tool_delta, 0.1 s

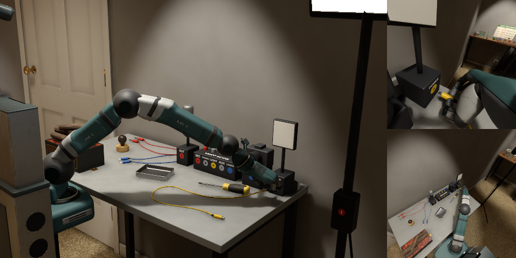R 272 637 1396, 27 87 41, 81 3 -59, 1, tips 18 34 107, 19 56 108, 7 45 63. Camera 669, 0 28 96, 100 -1 0

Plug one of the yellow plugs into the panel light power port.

R503500501505497504499t501505498i501494496m500500500
